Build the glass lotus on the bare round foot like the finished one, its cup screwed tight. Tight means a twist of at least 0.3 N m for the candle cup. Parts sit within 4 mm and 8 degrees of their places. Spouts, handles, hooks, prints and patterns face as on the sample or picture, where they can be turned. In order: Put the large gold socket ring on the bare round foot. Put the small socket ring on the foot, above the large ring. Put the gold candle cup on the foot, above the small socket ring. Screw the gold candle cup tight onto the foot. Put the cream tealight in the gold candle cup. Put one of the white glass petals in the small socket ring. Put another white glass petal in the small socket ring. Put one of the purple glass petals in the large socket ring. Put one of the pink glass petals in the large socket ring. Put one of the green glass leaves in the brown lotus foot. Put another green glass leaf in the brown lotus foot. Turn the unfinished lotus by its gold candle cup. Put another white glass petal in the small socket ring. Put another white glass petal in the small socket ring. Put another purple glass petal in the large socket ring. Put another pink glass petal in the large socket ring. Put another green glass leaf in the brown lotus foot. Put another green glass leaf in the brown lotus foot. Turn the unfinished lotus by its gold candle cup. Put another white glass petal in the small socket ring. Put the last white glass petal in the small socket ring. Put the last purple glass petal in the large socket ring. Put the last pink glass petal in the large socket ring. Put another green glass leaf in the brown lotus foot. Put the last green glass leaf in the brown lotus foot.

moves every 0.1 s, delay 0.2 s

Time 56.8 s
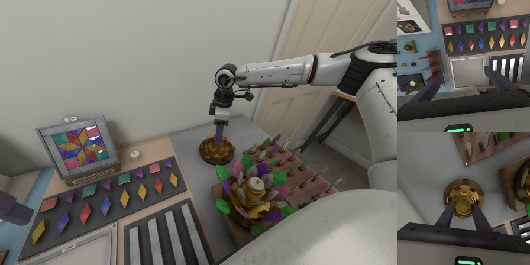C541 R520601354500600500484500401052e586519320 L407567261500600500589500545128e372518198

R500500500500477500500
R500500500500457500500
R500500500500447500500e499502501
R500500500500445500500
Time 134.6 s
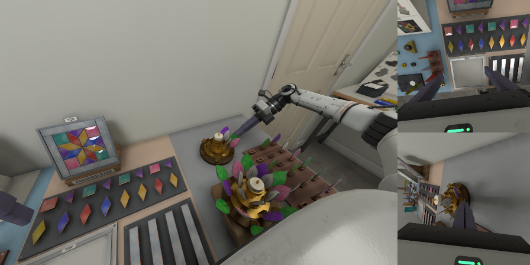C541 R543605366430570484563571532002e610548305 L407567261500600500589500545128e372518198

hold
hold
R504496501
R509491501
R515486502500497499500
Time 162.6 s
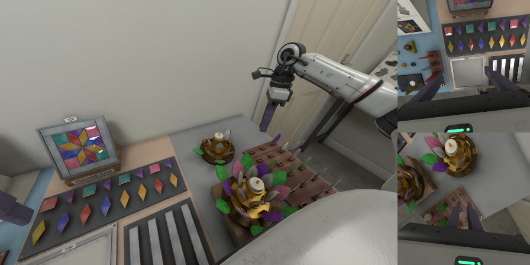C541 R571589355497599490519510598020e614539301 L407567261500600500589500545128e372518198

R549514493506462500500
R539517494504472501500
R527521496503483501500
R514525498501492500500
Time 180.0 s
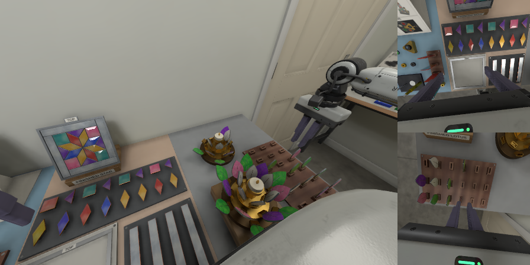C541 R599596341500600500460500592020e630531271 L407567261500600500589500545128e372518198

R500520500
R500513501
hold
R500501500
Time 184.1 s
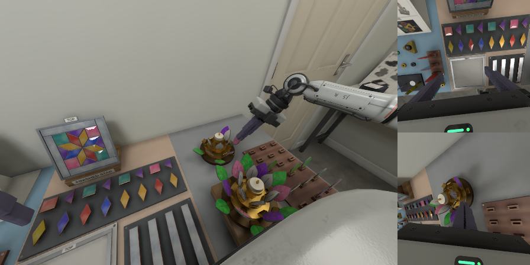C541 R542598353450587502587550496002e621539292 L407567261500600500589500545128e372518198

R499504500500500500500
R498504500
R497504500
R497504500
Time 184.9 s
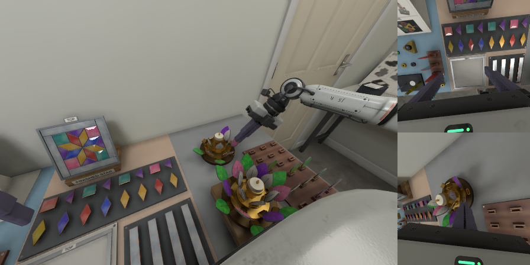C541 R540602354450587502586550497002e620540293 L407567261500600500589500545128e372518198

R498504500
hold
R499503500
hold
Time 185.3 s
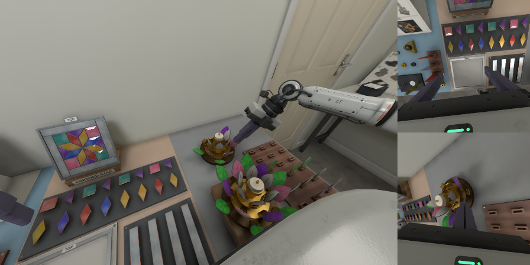C541 R540603354450586502586550497002e620540294 L407567261500600500589500545128e372518198

hold
R500500500
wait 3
R500500500500500500515
hold
hold
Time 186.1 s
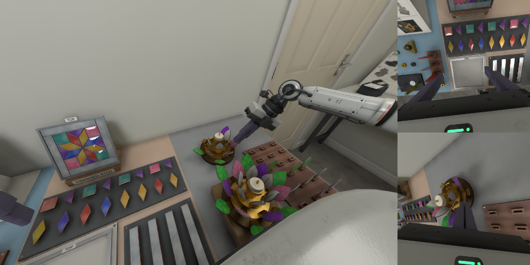C541 R540603354450587502587550497002e620540294 L407567261500600500589500545128e372518198

hold
hold
hold
R501498500
R505492500
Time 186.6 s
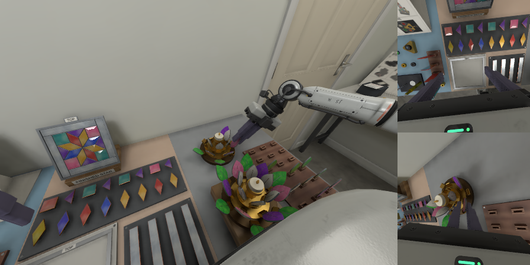C541 R540603354450587502587550497017e620540294 L407567261500600500589500545128e372518198

R509485499500499500500
R514479497500496499500
R517478494500490497503
R517483490501480495500
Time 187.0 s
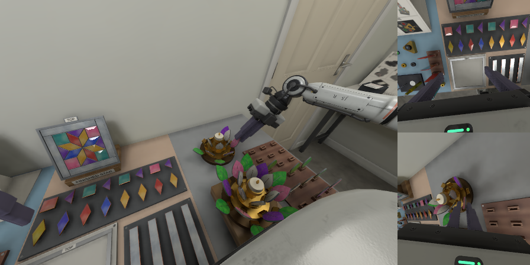C541 R543597353450587500587550499017e621538292 L407567261500600500589500545128e372518198

R516490485501471493500
R517494482502465491500
R518496481504462491500
R519497481505461491500
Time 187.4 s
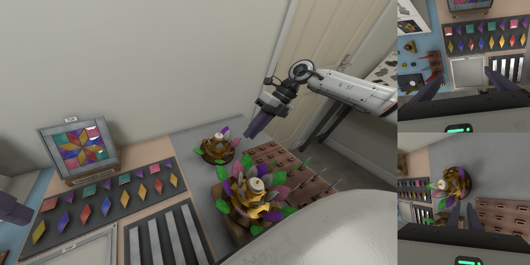C541 R551592347462591485585540535020e618540295 L407567261500600500589500545128e372518198

R519498480506461492500
R518499480508460493500
R518500481509460494500
R517501482509459495500
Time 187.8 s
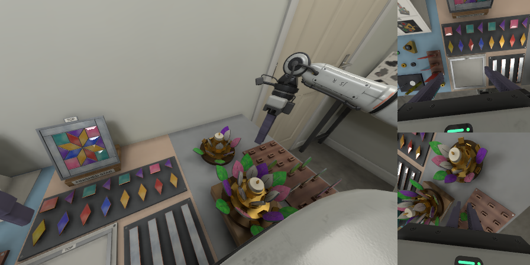C541 R559590338485597479554526580020e618540297 L407567261500600500589500545128e372518198

R517503483510459497500
R516505484510459499500
R514508485509462500500
R510512487508467501500
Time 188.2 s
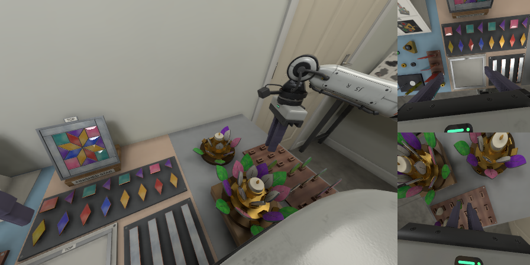C541 R567592331500600491497509600020e623536289 L407567261500600500589500545128e372518198

R507517490506475502500
R504523494503486502500e506495484
R502526498
R500522500500499500500
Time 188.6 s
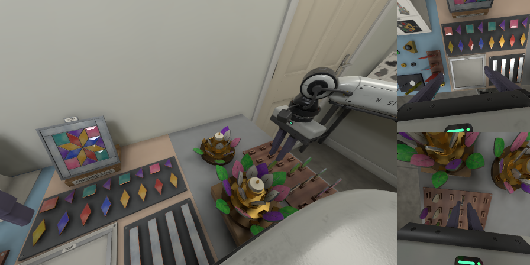C541 R570599327500600500460500592020e627531279 L407567261500600500589500545128e372518198

R500516500
hold
hold
hold
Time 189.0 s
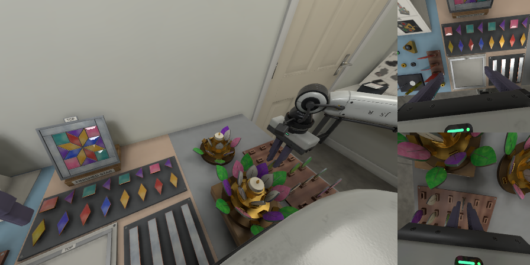C541 R570606327500600500459500591020e627531279 L407567261500600500589500545128e372518198

R500500500500500500480
hold
hold
hold
R500497500
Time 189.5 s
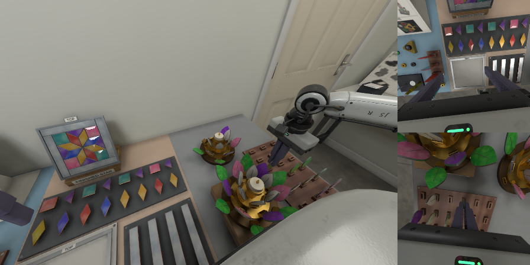C541 R570606327500600500459500591002e627531279 L407567261500600500589500545128e372518198

R500490500
R500484502499501500500
R498482507498505499500
R496483513495510499500
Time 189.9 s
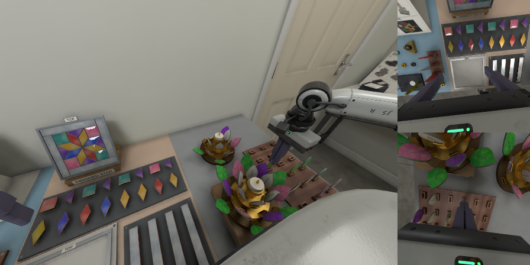C541 R570601327500600499461501592002e627531279 L407567261500600500589500545128e372518198

R495487518491517498500
R493492523488524497500
R491496526485529497500
R490497528484531499500e471516539
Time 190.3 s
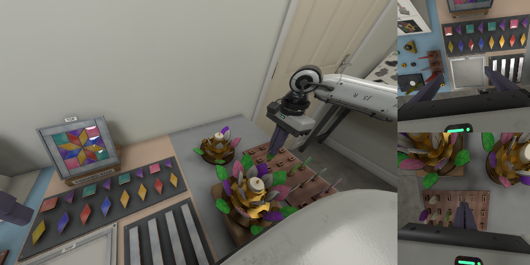C541 R568596334501599487484513598002e621538292 L407567261500600500589500545128e372518198

R489498529484532501500
R487499530484532503500
R486501530485531505500
R486501531487531506500
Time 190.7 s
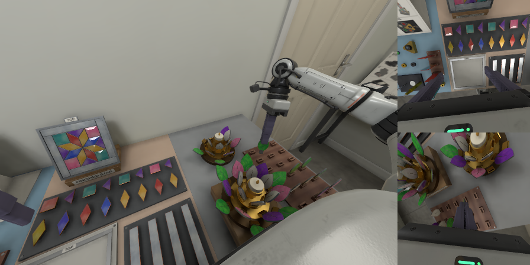C541 R563595347488592463529539588002e608545307 L407567261500600500589500545128e372518198

R485501531488531508500
R484503530489530510500
R484504529491528510500
R484505526493525509500
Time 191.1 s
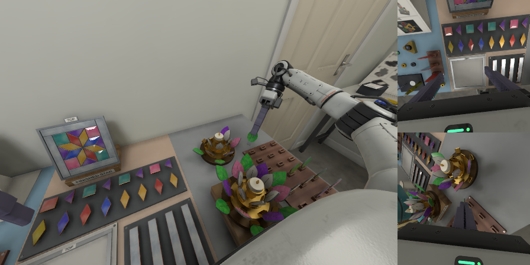C541 R556596360459580457556559557002e598548315 L407567261500600500589500545128e372518198

R483508521495519507500
R484511515497512505500
R487512506499506503500
R492509499
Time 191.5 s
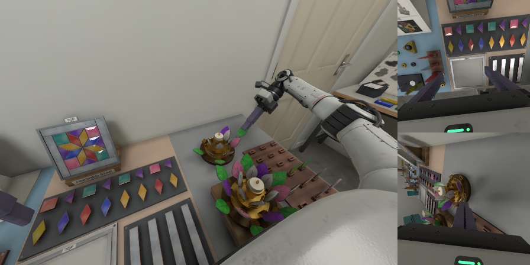C541 R549599369439571465562570534002e593551317 L407567261500600500589500545128e372518198

R497504498
hold
hold
R500500500
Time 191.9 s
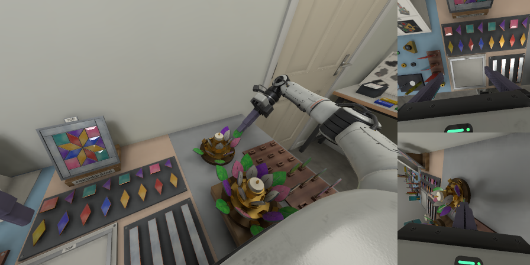C541 R546602368438571466562571533002e594553316 L407567261500600500589500545128e372518198

R499501499
R499502498500501499500
R498503498
R497503498
R497503499
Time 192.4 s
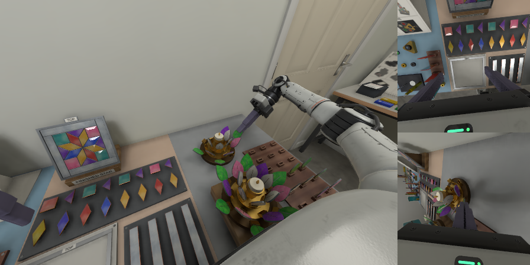C541 R546602368438571467563570532002e595553315 L407567261500600500589500545128e372518198

R498503499
R497503498
R497503498
R497503499
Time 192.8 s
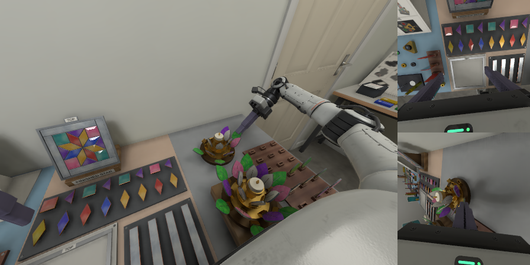C541 R545604367438571467563570532002e596554315 L407567261500600500589500545128e372518198

R497503499
R497504498
R497503498
R498502499
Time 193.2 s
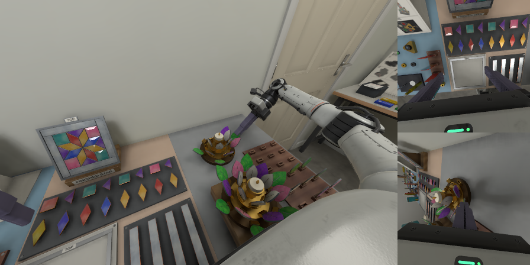C541 R543605366438571467563570533002e596554314 L407567261500600500589500545128e372518198

hold
hold
hold
R500500500
hold
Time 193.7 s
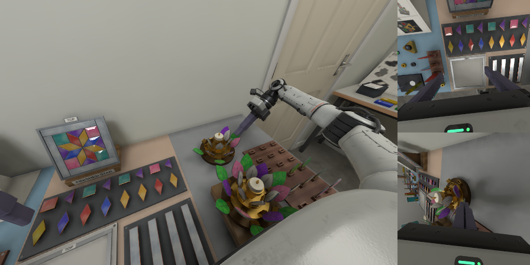C541 R543605367438571467563570532002e596555314 L407567261500600500589500545128e372518198

hold
hold
R500500500500500500515
hold
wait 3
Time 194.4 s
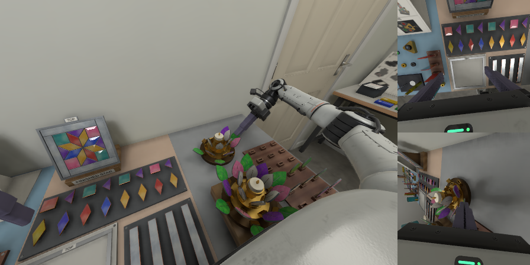C541 R543605366438571467563570533004e596554314 L407567261500600500589500545128e372518198

hold
R501498501
R505494503
R511489505
R515484505501499500500
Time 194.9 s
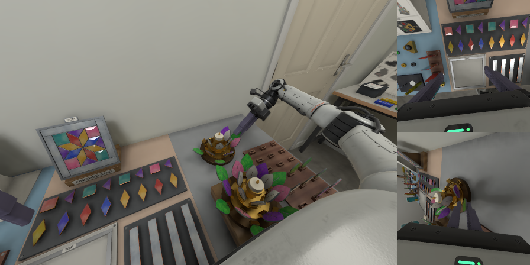C541 R544605367438571467563570532017e596554315 L407567261500600500589500545128e372518198

R519482501501496499503
R525484490503490496500
R529488479505482492500
R531492471508475489500
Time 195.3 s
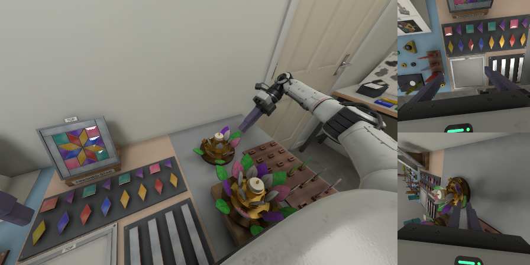C541 R553597366442573465562568539017e596550315 L407567261500600500589500545128e372518198

R531494467511470489500
R531495466513467489500
R531496465514467490500
R530497465515466493500
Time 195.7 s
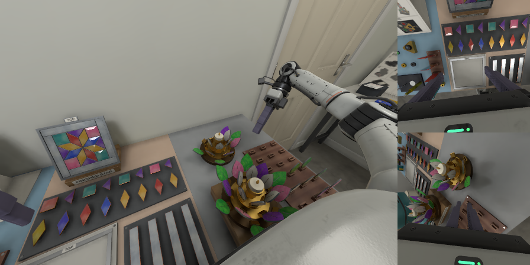C541 R565594355468585459552552568020e606545309 L407567261500600500589500545128e372518198

R529497465516466495500
R528498466517466497500
R527499466517465499500
R525501466517466502500
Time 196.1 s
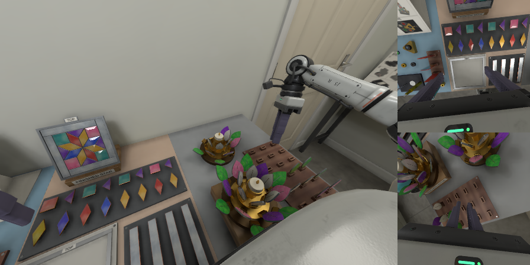C541 R577593340496596473513527595020e621538292 L407567261500600500589500545128e372518198

R522505468514470503500e522472432
R517509473510478503500
R511515481505487503500
R506521490502494502500
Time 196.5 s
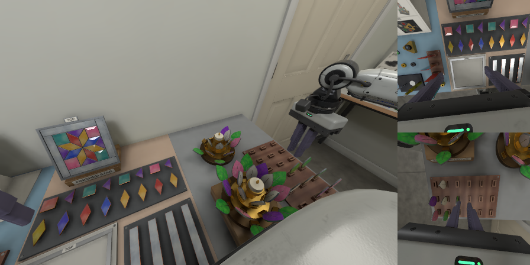C541 R588594326502600497467504594020e631526264 L407567261500600500589500545128e372518198

R503524497
R501522500
R500516500
hold
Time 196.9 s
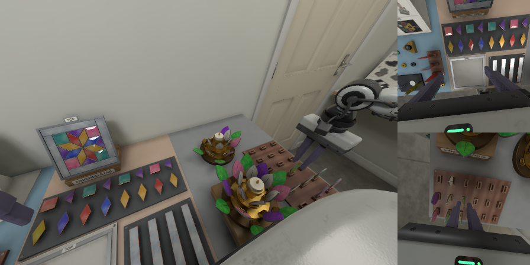C541 R590603322500600500459500591020e631524260 L407567261500600500589500545128e372518198

hold
hold
R500500501500500500480
hold
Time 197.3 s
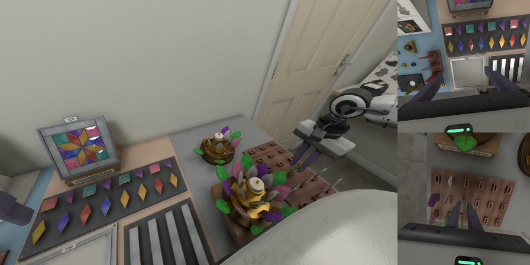C541 R590606322500600500459500591020e631524260 L407567261500600500589500545128e372518198

R500500500
hold
hold
hold
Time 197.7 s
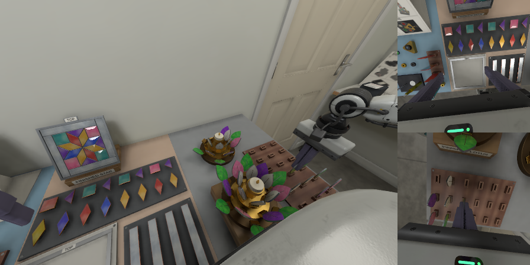C541 R590606322500600500459500591002e631524260 L407567261500600500589500545128e372518198

R500497500
R500490500
R498483500499503500500
R494481501497511499500
R489483502494519498500
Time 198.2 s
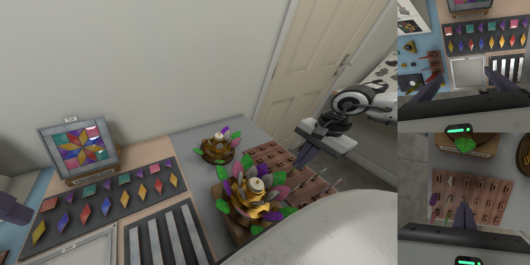C541 R590602322500600500461500592002e631524260 L407567261500600500589500545128e372518198

R485488502491528498500
R482493502489534499500
R480496502489537500500
R478497502489539502500
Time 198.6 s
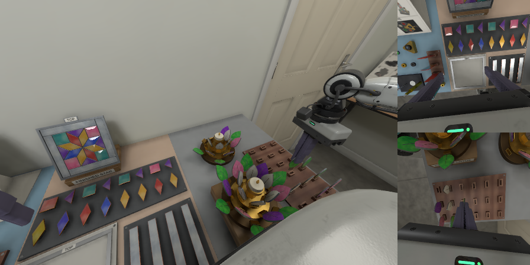C541 R584596323500599487499513599002e629527271 L407567261500600500589500545128e372518198

R477498503489540504500
R476499504489539505500
R476500505490538507500
R476500506492538508500e503500493
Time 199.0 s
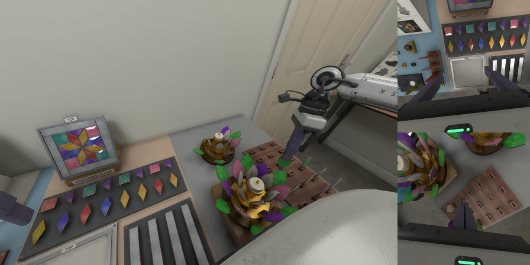C541 R574595324483595475552530580002e627530279 L407567261500600500589500545128e372518198

R477500507493538509500
R477500508495537510500
R478501509496536510500
R479501510497536511500
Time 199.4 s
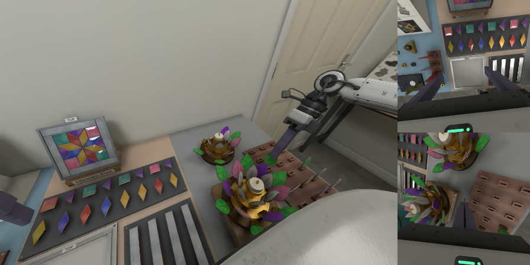C541 R564596327458589481581546536002e629529274 L407567261500600500589500545128e372518198

R480502511499535511500
R481502511501535511500e504491471
R482502512502534511500
R484503513503532510500
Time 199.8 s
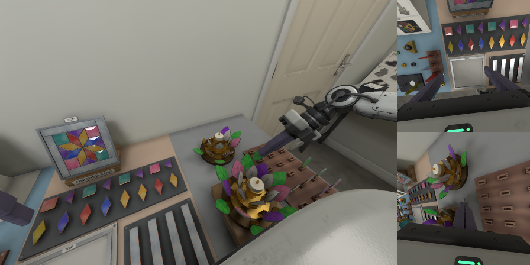C541 R554597332439579511577562486002e631524263 L407567261500600500589500545128e372518198

R485506513503528507500
R485508512503521505500
R487508509502511504500
R490507506501504502500
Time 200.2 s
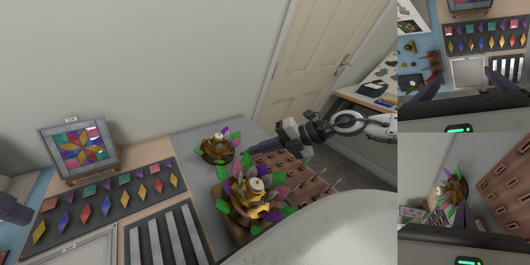C541 R548599337440572535562569464002e630518260 L407567261500600500589500545128e372518198

R495504503
hold
hold
hold
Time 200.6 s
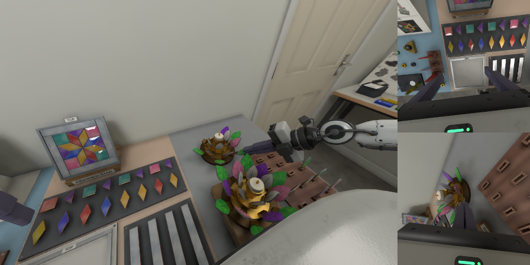C541 R545601338440571538560571462002e629517263 L407567261500600500589500545128e372518198

R500500501
hold
R500502502
R500503503
R499503503
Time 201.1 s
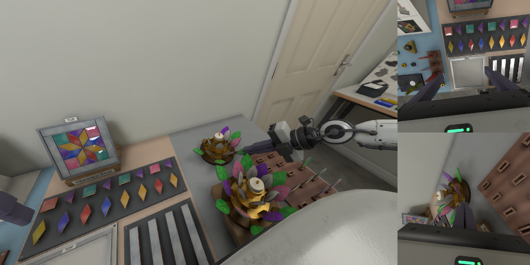C541 R545602339440571538560571462002e629518264 L407567261500600500589500545128e372518198

R497503502
R497503502
R497504502
R498504503
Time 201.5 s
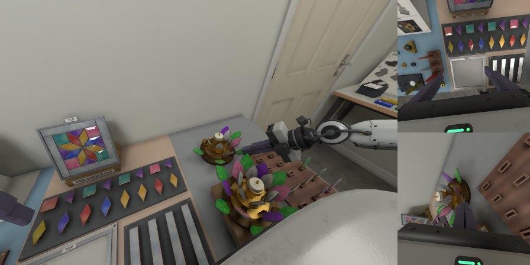C541 R544603340440571537560570462002e629518266 L407567261500600500589500545128e372518198

R498503503
R498503503
R498503502
R498503503
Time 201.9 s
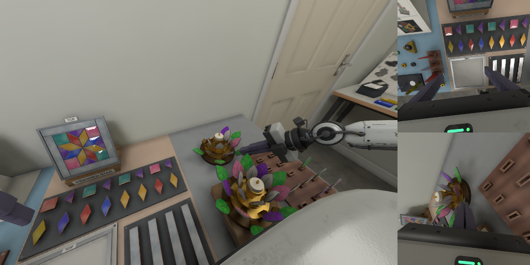C541 R543605340440571537560570462002e628519268 L407567261500600500589500545128e372518198

R499503503
R500500500
R501500501
hold
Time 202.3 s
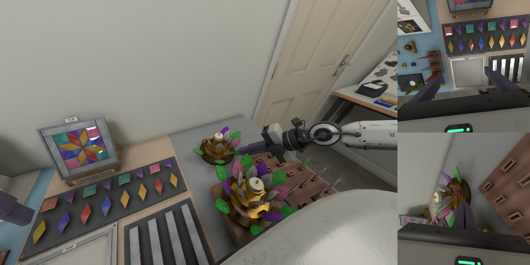C541 R542605341440571537560571462002e628519269 L407567261500600500589500545128e372518198

hold
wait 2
R501500501500500500515
R501501501501501500500
R501501501501501500500
